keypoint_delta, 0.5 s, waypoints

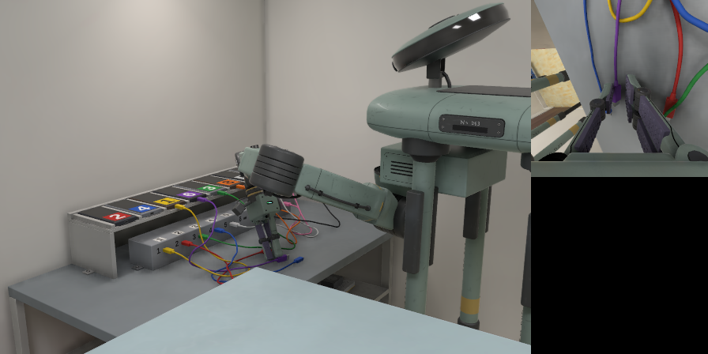R 15 543 1429, 25 88 -40, -47 47 74, 18. Base. Camera 570, 0 23 97, 100 2 0

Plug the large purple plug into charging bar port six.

R504503494498503503502498496 B500500500
